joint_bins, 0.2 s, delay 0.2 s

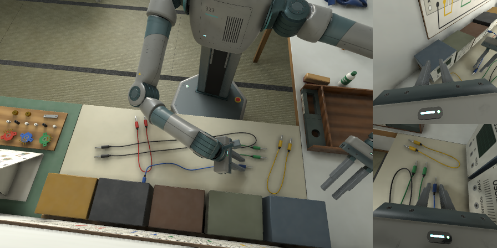R joints 63 2 -63 80 -100 74 -35, 585 228 31, -13 63 -77, 98 20 -1, 28. L joints 79 86 -70 110 -86 43 -2, 643 471 223, 74 -35 -57, -43 -90 0, 28. Torso joints 631. Camera 865 76 925, -39 -11 -91, -30 95 1

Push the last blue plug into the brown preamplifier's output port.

128 128 128 127 128 128 127 57 128 128 128 128 128 128 128 55 128
